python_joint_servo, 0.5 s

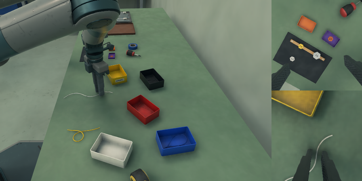R joints -51 131 31 130 93 -54 74, 459 -316 18, -1 0 -100, -12 -99 0, 22. L joints 97 7 -87 68 -85 97 -119, 692 -15 151, 0 0 -100, 0 -100 0, 128. Torso joints 619. Camera 67 -934 587, 56 55 -62, 70 -71 1
right.servo_j([-0.892, 2.291, 0.537, 2.262, 1.626, -0.940, 1.287])
right.gripper.move(0.022)
left.servo_j([1.699, 0.127, -1.514, 1.180, -1.483, 1.686, -2.079])
left.gripper.move(0.128)
torso.move(0.619)

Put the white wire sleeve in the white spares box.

right.servo_j([-0.911, 2.292, 0.535, 2.257, 1.608, -0.928, 1.294])
right.gripper.move(0.000)
left.servo_j([1.699, 0.127, -1.514, 1.178, -1.483, 1.686, -2.080])
